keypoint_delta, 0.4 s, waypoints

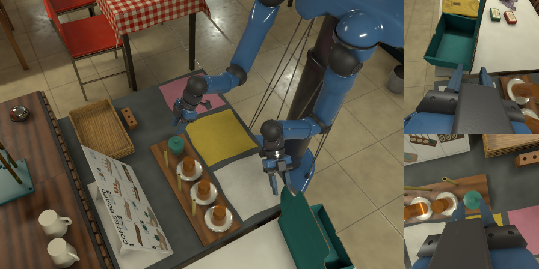R -69 1154 881, -35 92 -17, -47 -2 88, 36. L 322 1164 611, 20 64 -74, -96 0 -26, 39. Base. Camera 2130, 2 81 59, 100 -3 0

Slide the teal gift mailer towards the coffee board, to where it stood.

L503509489 B500500500
